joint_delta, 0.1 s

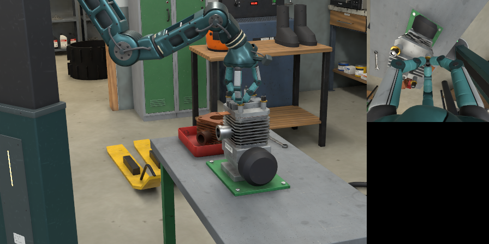R joints 67 24 93 16 -80 158, 297 -431 260, 0 0 -100, -74 67 0, 11, tips 0 -14 151, 12 7 151, -12 7 152. Torso joints 828. Base. Camera -1030 -1163 664, 78 55 -30, 57 -82 -3

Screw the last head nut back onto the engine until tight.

R523519468603453341501t500500500i500501500m500501500 B500500500
